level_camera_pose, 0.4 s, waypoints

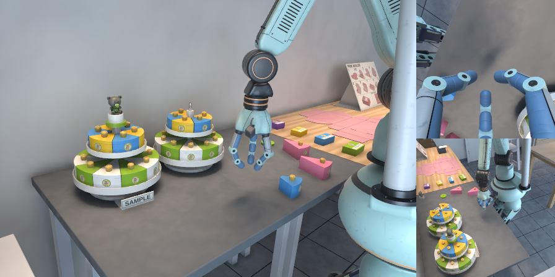R 127 339 759, 1 100 0, -73 0 68, 29, tips 0 -23 146, 19 12 146, -20 11 147. Base. Camera 455, 2 34 94, 100 -5 0
R532585440501600500427500568029t500500500i500500500m500500500 B500500500

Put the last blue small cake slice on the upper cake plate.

R532585440501600499427501568030 B500454500
